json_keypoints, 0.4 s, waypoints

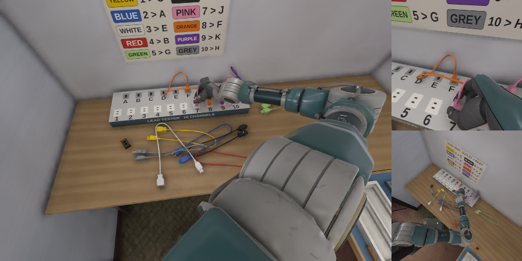R 487 -443 87, 37 41 -83, 75 -66 1, 3, tips 21 36 123, 15 64 125, 7 43 65, -9 41 57, -21 40 52. Base. Head -45 57. Camera 98 -55 694, 38 -38 -84, -71 -71 0
{"arm": {"points": [442.5, -491.6, 186.9, 478.5, -435.3, 86.6, 495.5, -450.1, 86.9], "thumb": [21.0, 36.1, 122.6], "index": [15.1, 64.0, 125.2], "middle": [6.8, 43.4, 65.3], "ring": [-9.5, 40.7, 56.9], "little": [-21.3, 40.0, 52.4]}, "base": [0.0, 0.0, 0.000], "head": [-0.783, 1.001]}

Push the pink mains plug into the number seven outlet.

{"arm": {"points": [445.8, -495.3, 186.7, 478.2, -439.0, 85.3, 494.0, -451.1, 85.6], "thumb": [15.5, 34.5, 123.1], "index": [16.0, 57.7, 124.4], "middle": [6.8, 44.4, 65.0], "ring": [-10.3, 42.1, 57.8], "little": [-21.8, 40.9, 52.6]}}
